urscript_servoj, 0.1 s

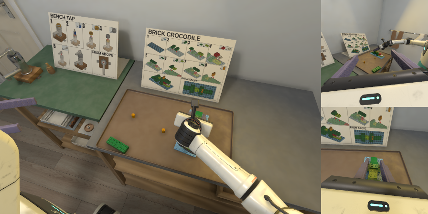R joints 83 35 -93 99 -146 66 78, 655 -133 69, 77 2 -64, 3 -100 0, 42. L joints -37 33 75 129 -43 77 -32, 288 335 264, 66 -75 -7, -71 -65 29, 128. Torso joints 260. Base. Camera 206 -178 692, 54 27 -80, 44 -90 -1
servoj([1.4478, 0.6063, -1.6306, 1.7357, -2.5481, 1.1456, 1.3533]) # right
rq_move(172) # right
servoj([-0.6491, 0.5715, 1.3114, 2.2584, -0.7440, 1.3515, -0.5600]) # left
rq_move(0) # left
set_torso([0.260])
set_base([0.000, 0.000, 0.0000])

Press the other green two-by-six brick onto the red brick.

servoj([1.5164, 0.6200, -1.6345, 1.7638, -2.4763, 1.1496, 1.3192]) # right
servoj([-0.6490, 0.5781, 1.3184, 2.2589, -0.7399, 1.3492, -0.5518]) # left
set_torso([0.257])
set_base([0.000, 0.000, 0.0001])
